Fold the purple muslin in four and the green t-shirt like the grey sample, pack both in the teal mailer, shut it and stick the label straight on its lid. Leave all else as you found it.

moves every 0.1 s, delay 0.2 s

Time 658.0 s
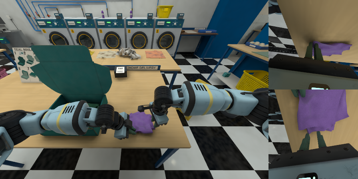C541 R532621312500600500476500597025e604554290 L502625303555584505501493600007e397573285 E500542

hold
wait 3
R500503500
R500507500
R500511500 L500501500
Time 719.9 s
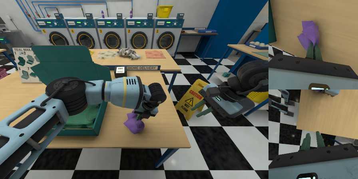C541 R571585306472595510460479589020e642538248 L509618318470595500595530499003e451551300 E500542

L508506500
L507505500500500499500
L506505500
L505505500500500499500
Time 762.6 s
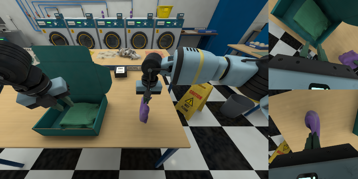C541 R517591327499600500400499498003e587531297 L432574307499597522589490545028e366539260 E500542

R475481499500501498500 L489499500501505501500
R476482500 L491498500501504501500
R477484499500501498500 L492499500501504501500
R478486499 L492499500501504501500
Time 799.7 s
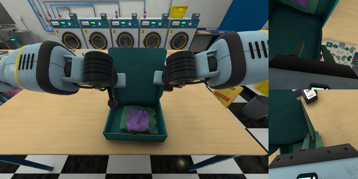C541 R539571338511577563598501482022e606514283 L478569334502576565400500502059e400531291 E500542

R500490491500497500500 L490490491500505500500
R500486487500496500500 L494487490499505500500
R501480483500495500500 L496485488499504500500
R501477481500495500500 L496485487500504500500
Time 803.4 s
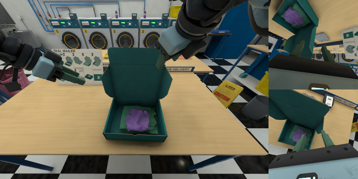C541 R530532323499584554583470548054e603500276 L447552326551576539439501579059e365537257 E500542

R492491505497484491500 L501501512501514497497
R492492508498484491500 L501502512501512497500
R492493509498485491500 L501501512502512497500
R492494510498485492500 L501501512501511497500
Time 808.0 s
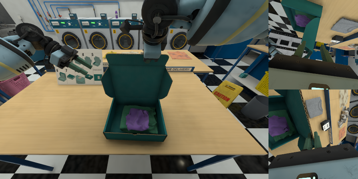C541 R518542345503578563504437578007e589506287 L447555347577564499501500600050e381544279 E500542

R501508498519500499500e503499498
R500504498518500499506e501497498
R499501498512500500500
hold
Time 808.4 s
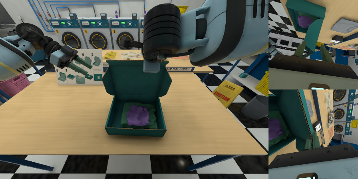C541 R518545343504561579503421561002e591506286 L447555347577564499501500600050e381544279 E500542

R500501500501500500497
hold
L500500500
R500499501501500500503
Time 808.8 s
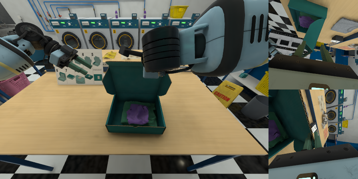C541 R518545343504552585503415552009e591506286 L447554347576564499501500600050e381544279 E500542

hold
R500500500500500500500
hold
hold
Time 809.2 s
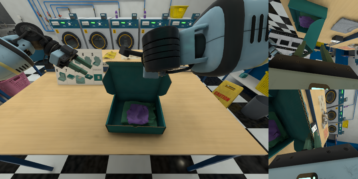C541 R518545343504553585502415553008e591506286 L447554347576564499501500600050e381544279 E500542

hold
R500501500501500500497
hold
hold
R500500500500500500497
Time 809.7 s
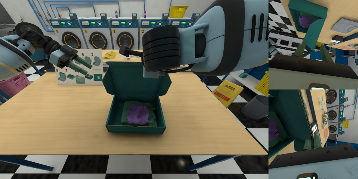C541 R518545343504553585502415553003e591506286 L447554347576564499501500600050e381544279 E500542

hold
R500501500
hold
hold
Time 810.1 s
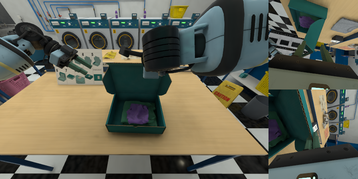C541 R518545343504554584502416554002e591506286 L447554347576564499501500600050e381544279 E500542

R500500501
R500501501
R500501500
hold
R500501500
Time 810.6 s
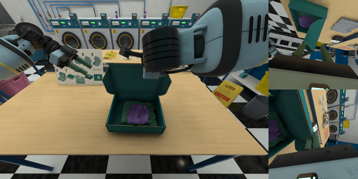C541 R518546343504554584502416554002e591506286 L447554347576564499501500600050e381544279 E500542

R500502501501500500500
hold
hold
hold
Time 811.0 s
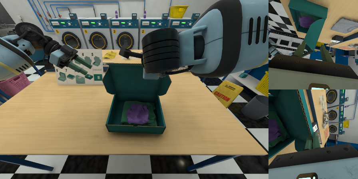C541 R518546343504553585502415553002e591506287 L447554347576564499501500600050e381544279 E500542

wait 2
R500502500503500500500
R500503500506500500500
R500503499508500500500
R500502499510500500500
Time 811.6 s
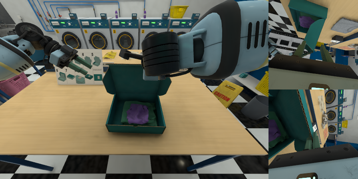C541 R518546342504549587502413549002e591507287 L447554347577564499501500600050e381544279 E500542

R500502499513500500500
R500501499516500500500
R500500498517500499500
R500501498517500499500
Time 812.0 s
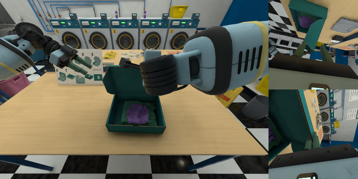C541 R518547342504536593502407536002e590508288 L447554347576564499501500600050e381544279 E500542

R500501498517500500500
R500501499517500500500
R500501499517500500500
R500501499517500500500
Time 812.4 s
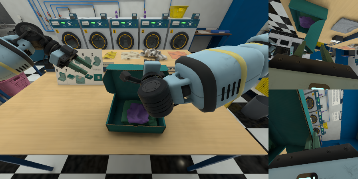C541 R518547341505513599501401513002e586510290 L447554347576564499501500600050e381544279 E500542

R500501500517500500500
R500500500517500499500
R500499500516500499500
R501500500515501500500
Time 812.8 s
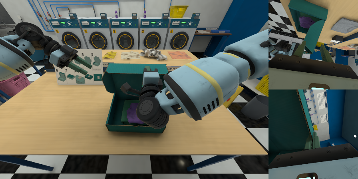C541 R518548341504485599499401485002e571504290 L447554347576564499501500600050e381544279 E500542

R501499501513501500500
R501500501511500500500
R500499500508500500500
R500499500505500500500
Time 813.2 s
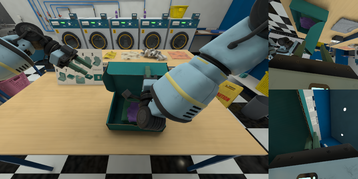C541 R518548341504468595499405468002e558500288 L447554347576564499501500600050e381544279 E500542

hold
hold
Re494499498
hold
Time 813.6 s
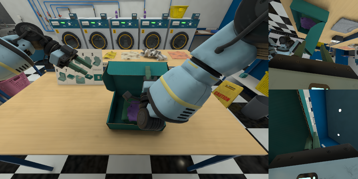C541 R518548341504463593498407463002e553501287 L447554347576564499501500600050e381544279 E500542

R500502500499500501500
R500506500496500501500
R500509499493500501500
R500509497491500501500
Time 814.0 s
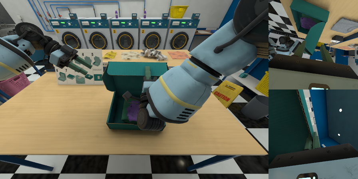C541 R518549341504465594499406465002e552500287 L447554347577564499501500600050e381544279 E500542

R500507495488500501500
R500505492485501501500
R500504489484501501500
R500502486484500501500
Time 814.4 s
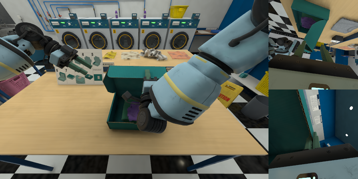C541 R518552339504481598499402481002e555498286 L447554347577564499501500600050e381544279 E500542

R500501484484500501500
R500498482485500501500e528493495
R499496481485499501500e532500498
R499497481486499501500e530503500
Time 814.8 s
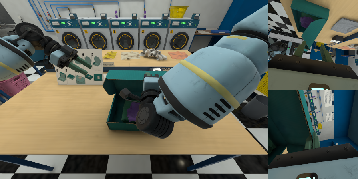C541 R518552332505508600500400508002e567492282 L447554347577564499501500600050e381544279 E500542

R499497482488499501500e521501498
R499497483490500501500e517502499
R499498487492500500500e513506502
R500500492496500500500e509507504
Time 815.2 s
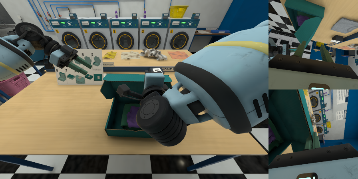C541 R517551325504524597501403524002e575492281 L447554347577564499501500600050e381544279 E500542

R500500497e505504503
R500500499499500500500
hold
hold
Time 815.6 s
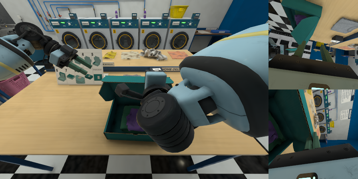C541 R517550322505530595501405530002e579494282 L447554347576564499501500600050e381544279 E500542

hold
R500501500500500500510
R500500500500500500508
hold
hold
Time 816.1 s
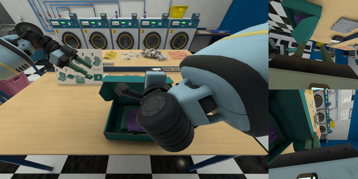C541 R517550322505530595501405530010e579494282 L447554347576564499501500600050e381544279 E500542

R500499500500500500512
R501498500
R502497499500500500525
R504495498
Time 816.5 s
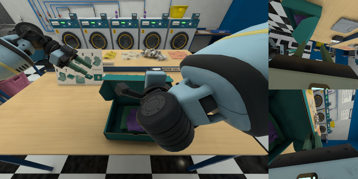C541 R517550322504530595501405530022e580494282 L447554347577564499501500600050e381544279 E500542

R506494498500500500514
R509494497
R510494497500500500505
R512494497e516502497
